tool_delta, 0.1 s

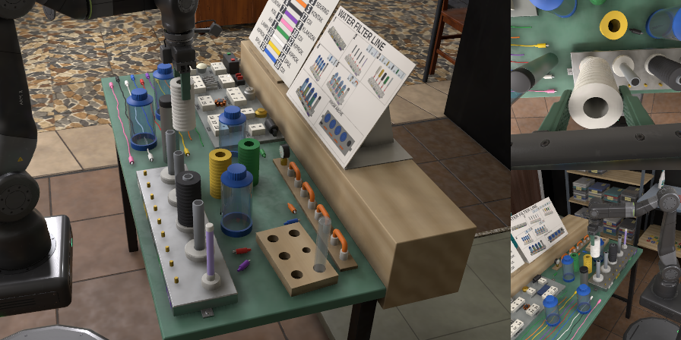R -163 658 1324, 1 100 0, 35 0 -94, 57. Base. Camera 957, 1 56 83, 100 -2 0

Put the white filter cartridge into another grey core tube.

R477486500501499504495 B500500500
